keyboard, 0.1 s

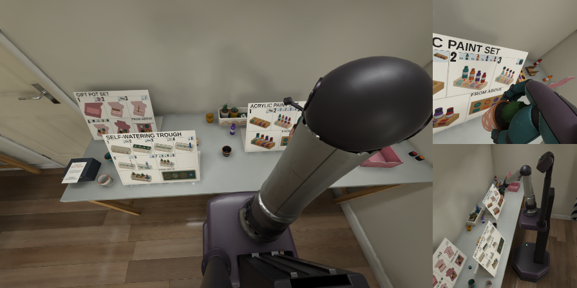R 391 536 437, 0 100 0, 69 0 72, 46, tips 15 15 124, 24 76 125, 6 76 125, -10 42 56, -22 42 51. Base. Camera 1589, 0 84 55, 100 0 0

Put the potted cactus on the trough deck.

> a10 r15 w15 x14
